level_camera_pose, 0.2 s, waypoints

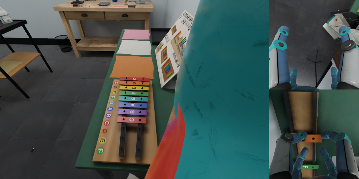R 391 377 333, 0 100 1, -69 0 73, 44, tips 0 -29 124, 29 0 123, 0 28 123, -28 0 123. L -490 -85 -112, 1 100 0, 50 -1 87, 126, tips 0 73 123, 73 0 123, 0 -73 123, -73 0 123. Base. Head -60 45. Camera 424, 0 71 71, 100 0 0
R598594333500600501431500573044t500500500i500500500m500500500r500500500 L378479222501600500550499587126t500500500i500500500m500500500r500500500 B500500500 E500500

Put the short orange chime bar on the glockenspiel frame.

R599595333500600501431500573044t500500499 L377479222500600501549499587126
